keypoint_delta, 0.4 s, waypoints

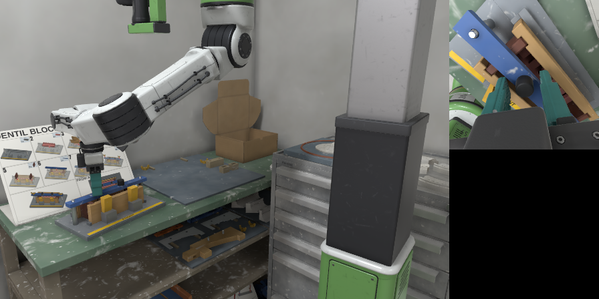R -392 412 1034, 0 100 0, -39 0 92, 40. Base. Camera 515, 0 27 96, 100 0 0

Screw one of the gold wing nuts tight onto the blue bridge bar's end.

R503473506500500495496500503 B500500500
